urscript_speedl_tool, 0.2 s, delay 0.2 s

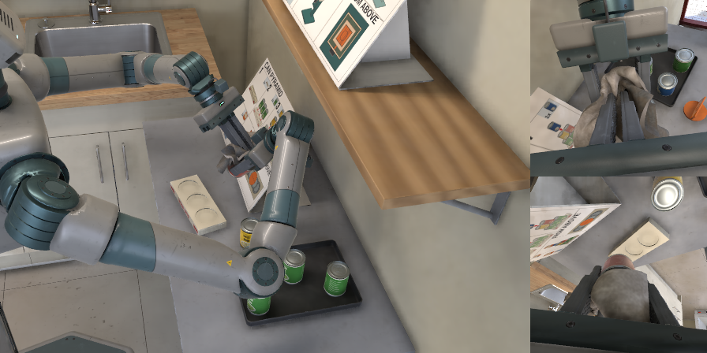R 0 997 1207, -44 78 45, -56 16 -82, 57. L 20 955 1191, 60 74 -30, -58 14 -81, 9. Base. Camera 1225, 4 65 76, 100 -6 0

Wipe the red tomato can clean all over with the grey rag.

speedl(in_tool([-0.003, 0.000, 0.002, -0.01, 0.02, -0.08]), a=5) # right
rq_move(161) # right
speedl(in_tool([-0.013, 0.025, -0.157, 0.00, 0.05, 0.00]), a=5) # left
rq_move(243) # left
set_base([0.000, 0.000, 0.00])
